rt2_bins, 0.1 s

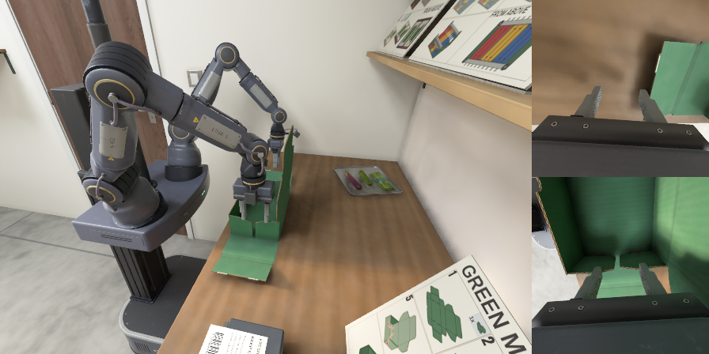R 441 -121 912, 1 0 -100, 100 0 1, 60. L 428 346 864, 0 -12 -99, 1 -99 12, 60. Base. Camera 593 -679 1381, -18 85 -50, 98 21 0

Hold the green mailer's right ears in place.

0 128 128 128 128 128 128 115 128 126 122 128 128 127 116 128 128 128
